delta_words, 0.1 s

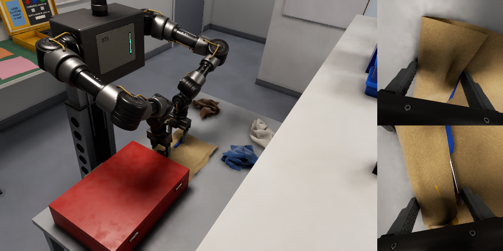R -67 922 1016, 8 99 11, 83 0 -56, 74. L 2 922 1117, -8 99 -11, 83 0 -56, 75. Base. Camera 941, 4 60 80, 100 -7 0

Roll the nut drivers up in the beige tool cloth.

R up 5 tipaway 0 L up 4 away 1 tipaway 0 open 4 B500500500
